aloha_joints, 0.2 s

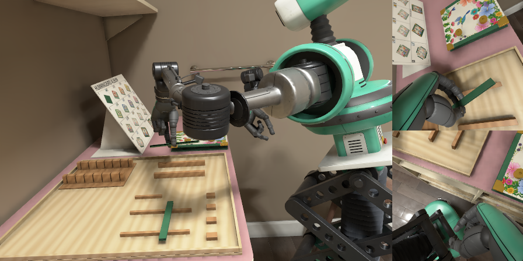R joints 65 36 -55 132 86 -100 67, 277 -14 62, -74 4 -67, 61 46 -65, 4, tips 16 33 124, 16 60 125, 6 44 75, -10 40 66, -22 39 59. L joints 94 70 -69 115 88 -86 2, 477 263 93, -26 27 -93, -71 60 37, 9, tips 15 -35 124, 23 -59 125, 6 -59 125, -10 -43 56, -22 -42 51. Torso joints 143. Base. Camera -127 1025 385, 54 -80 -26, -84 -54 -7
[1.635, 1.222, -1.210, 1.999, 1.533, -1.492, 0.039, 0.09, 0.015, -0.035, 0.124, 0.023, -0.059, 0.125, 0.006, -0.059, 0.125, -0.010, -0.043, 0.056, -0.022, -0.042, 0.051, 1.128, 0.624, -0.956, 2.296, 1.496, -1.746, 1.164, 0.04, 0.016, 0.033, 0.124, 0.016, 0.060, 0.125, 0.006, 0.044, 0.075, -0.010, 0.040, 0.066, -0.022, 0.039, 0.059, 0.143, 0.000, 0.000, 0.000]

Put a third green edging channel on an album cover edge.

[1.638, 1.131, -1.208, 1.964, 1.581, -1.539, -0.058, 0.00, 0.016, -0.056, 0.115, 0.022, -0.049, 0.121, 0.005, -0.048, 0.120, -0.011, -0.042, 0.056, -0.021, -0.042, 0.051, 1.127, 0.625, -0.954, 2.297, 1.496, -1.744, 1.164, 0.05, 0.015, 0.033, 0.124, 0.015, 0.061, 0.125, 0.006, 0.044, 0.075, -0.010, 0.040, 0.066, -0.021, 0.039, 0.059, 0.143, 0.000, 0.000, 0.000]
